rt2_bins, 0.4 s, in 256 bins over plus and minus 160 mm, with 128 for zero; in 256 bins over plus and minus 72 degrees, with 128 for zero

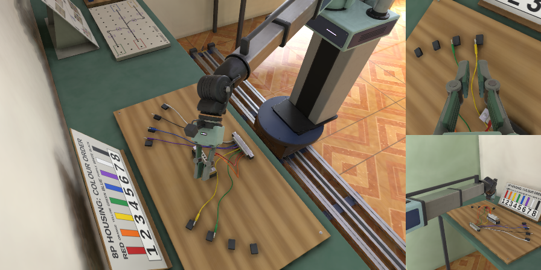R 921 450 122, 45 55 -70, 59 -78 -23, 11. Camera 1098 769 747, -30 -54 -78, -88 47 1

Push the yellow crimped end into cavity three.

0 136 142 97 118 119 140 224
